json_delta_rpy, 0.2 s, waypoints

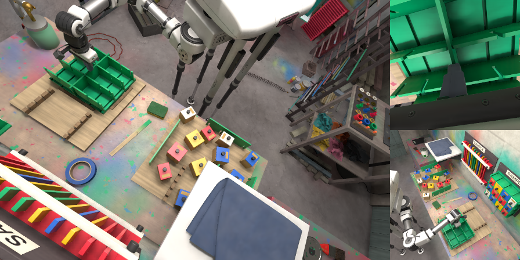R 670 -176 1004, 0 -1 -100, 39 -92 1, 0. Base. Camera 748 466 1753, -38 -16 -91, -78 59 22

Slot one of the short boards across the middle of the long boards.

{"arm": {"position": {"x": 0.1, "y": 0.0, "z": -6.0}, "rotation": {"roll": 0.1, "pitch": 0.5, "yaw": 0.0}}, "base": {"forward": 0.1, "left": 0.0, "turn_left": 0.0}}
